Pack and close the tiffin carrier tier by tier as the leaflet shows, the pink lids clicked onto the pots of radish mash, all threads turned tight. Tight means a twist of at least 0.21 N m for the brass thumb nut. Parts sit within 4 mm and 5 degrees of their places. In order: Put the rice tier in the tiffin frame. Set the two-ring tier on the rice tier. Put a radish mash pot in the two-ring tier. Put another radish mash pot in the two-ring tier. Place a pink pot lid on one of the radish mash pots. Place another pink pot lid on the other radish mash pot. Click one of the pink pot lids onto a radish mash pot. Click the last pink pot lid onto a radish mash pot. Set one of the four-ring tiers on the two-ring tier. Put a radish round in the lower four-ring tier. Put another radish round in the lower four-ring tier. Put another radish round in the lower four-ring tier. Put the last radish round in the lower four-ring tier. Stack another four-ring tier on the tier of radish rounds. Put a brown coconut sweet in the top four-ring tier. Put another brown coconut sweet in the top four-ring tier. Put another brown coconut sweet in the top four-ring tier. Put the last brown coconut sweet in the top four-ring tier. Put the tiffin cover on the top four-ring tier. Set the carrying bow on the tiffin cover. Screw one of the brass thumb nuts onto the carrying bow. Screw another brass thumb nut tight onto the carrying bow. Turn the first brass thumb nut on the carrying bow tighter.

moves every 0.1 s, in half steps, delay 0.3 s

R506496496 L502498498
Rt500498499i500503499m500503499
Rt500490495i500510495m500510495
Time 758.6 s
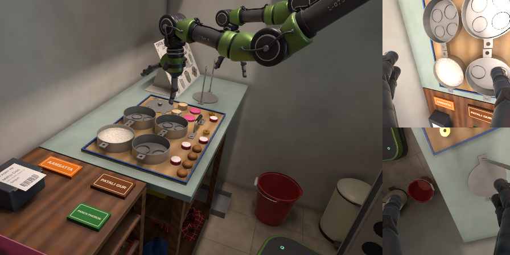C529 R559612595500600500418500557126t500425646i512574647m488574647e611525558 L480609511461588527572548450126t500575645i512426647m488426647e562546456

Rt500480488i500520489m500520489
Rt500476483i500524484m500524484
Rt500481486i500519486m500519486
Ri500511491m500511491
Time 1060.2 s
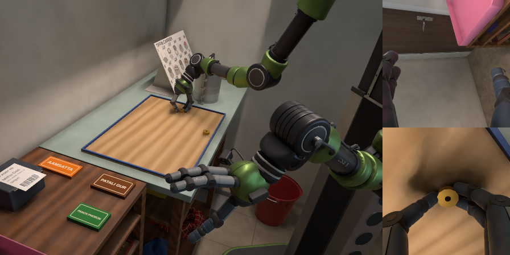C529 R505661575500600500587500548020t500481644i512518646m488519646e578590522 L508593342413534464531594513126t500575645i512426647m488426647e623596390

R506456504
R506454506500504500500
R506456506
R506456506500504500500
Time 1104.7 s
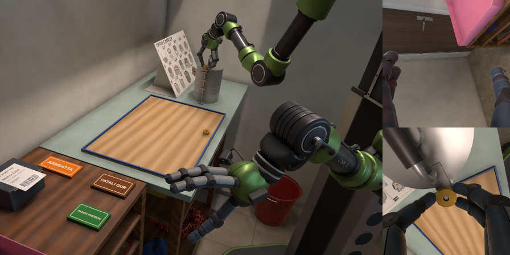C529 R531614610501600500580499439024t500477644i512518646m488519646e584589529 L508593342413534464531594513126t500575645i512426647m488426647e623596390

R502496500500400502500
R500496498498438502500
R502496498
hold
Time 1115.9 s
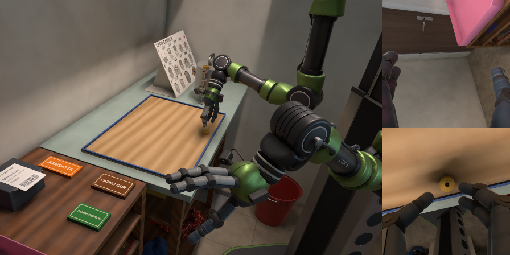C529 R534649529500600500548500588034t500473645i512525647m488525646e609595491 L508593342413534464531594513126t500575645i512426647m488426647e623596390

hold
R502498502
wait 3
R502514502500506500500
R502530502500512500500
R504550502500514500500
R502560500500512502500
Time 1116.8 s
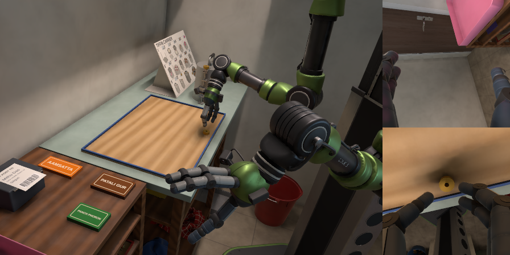C529 R534648530500600500548500587034t500473645i512525647m488525646e609595491 L508593342413534464531594513126t500575645i512426647m488426647e623596390

R502554500502508502500
R502540500
R502522500
hold
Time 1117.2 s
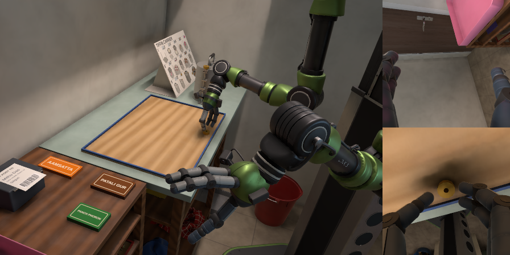C529 R534655530500600500554500584034t500473645i512525647m488525646e610595490 L508593342413534464531594513126t500575645i512426647m488426647e623596390

hold
Rt500504500i500496500m500497501
Rt500511500i500489500m500490500
Rt500504499i500497499m500498499
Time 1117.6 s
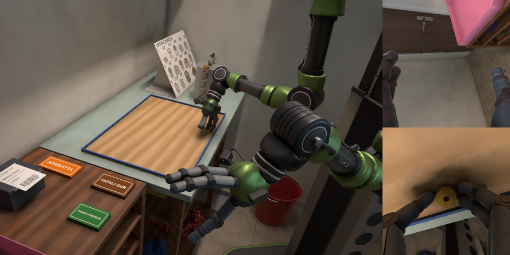C529 R534661530500600501556499583034t500473645i512525647m488525646e610595490 L508593342413534464531594513126t500575645i512426647m488426647e623596390

Rt500509497i500493498m500493498
Rt500512495i500491497m500491497
Ri500490497m500489497
Rt500512496i500490497m500489497
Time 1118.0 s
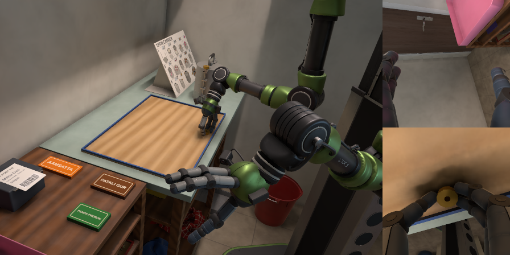C529 R534661530500600501556499583023t500479645i512519647m488520647e610595490 L508593342413534464531594513126t500575645i512426647m488426647e623596390

hold
hold
R502488500
R502478502
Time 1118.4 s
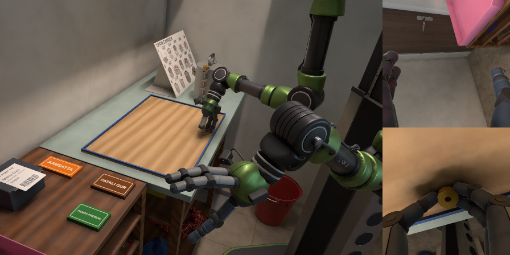C529 R534661530500600501556499583020t500481644i512518646m488519646e610595490 L508593342413534464531594513126t500575645i512426647m488426647e623596390

R500466506498502500500
R499460512498504500500
R495458522500506500500
R494462530500508500500
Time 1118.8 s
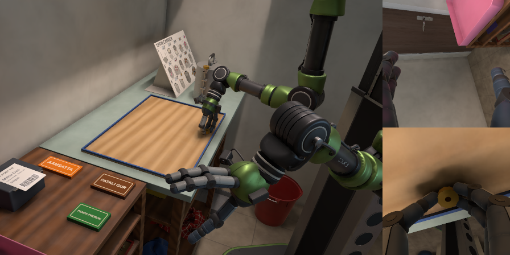C529 R534659530500600501556499583020t500481644i512518646m488519646e610595490 L508593342413534464531594513126t500575645i512426647m488426647e623596390

R492466537500510500500
R492470541500510500500
R493472543500510500500
R493474543500510498500
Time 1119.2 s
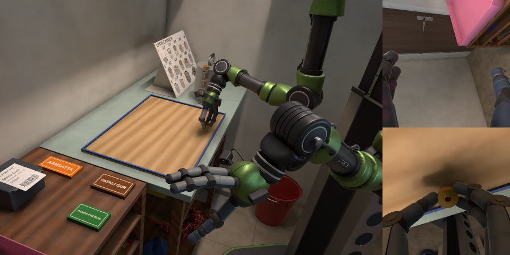C529 R533653533500600501558500581020t500481644i512518646m488519646e609595491 L508593342413534464531594513126t500575645i512426647m488426647e623596390

R491474543500510500500
R491474543500510500500
R493474543500508500500
R493474543502508500500
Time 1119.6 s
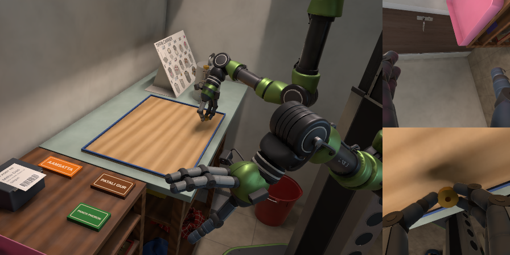C529 R531648540500600500563500578020t500481644i512518646m488519646e605595494 L508593342413534464531594513126t500575645i512426647m488426647e623596390

R493474543502508500500
R493474543500508500500
R493474543500508500500
R493472543500508500500m500488496
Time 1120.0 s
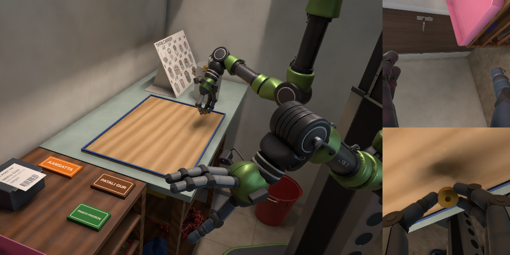C529 R530645546500600500566500575020t500481644i512518646m488519646e601596498 L508593342413534464531594513126t500575645i512426647m488426647e623596390

R492472541500508500500
R494472540500506500500
R494472540500506500500
R495472542500506500500
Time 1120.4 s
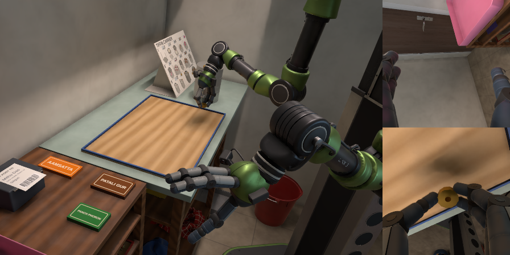C529 R528640554500600500570500571020t500481644i512518646m488519646e597595502 L508593342413534464531594513126t500575645i512426647m488426647e623596390

R495472542500506500500
R495472542500506500500
R494470540500506500500
R494470540500506500500
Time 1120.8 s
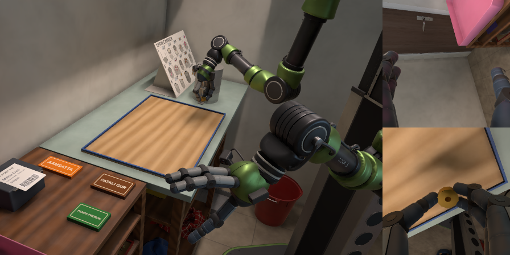C529 R527636561500600500573500568020t500481644i512518646m488519646e593595507 L508593342413534464531594513126t500575645i512426647m488426647e623596390

R494470540502506500500
R496470540502506500500
R496470540500506500500
R496470540500506500500
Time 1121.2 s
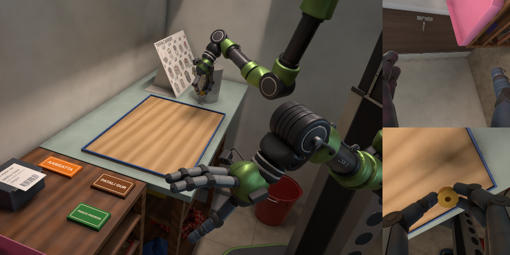C529 R525631568500600500575500566020t500481644i512518646m488519646e589594513 L508593342413534464531594513126t500575645i512426647m488426647e623596390

R496470540
R496470540500504500500
R496468538500504500500
R496468538500504500500
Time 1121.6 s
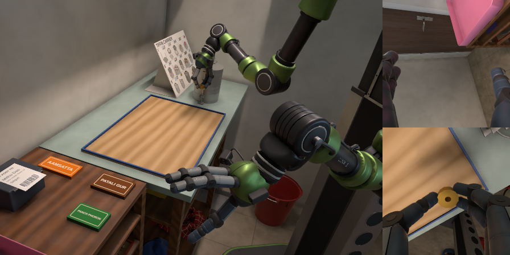C529 R524626575500600500578500563020t500481644i512518646m488519646e586592518 L508593342413534464531594513126t500575645i512426647m488426647e623596390

R498468538500504500500
R498468540500504500500
R498468538500504500500
R498468536500504500500
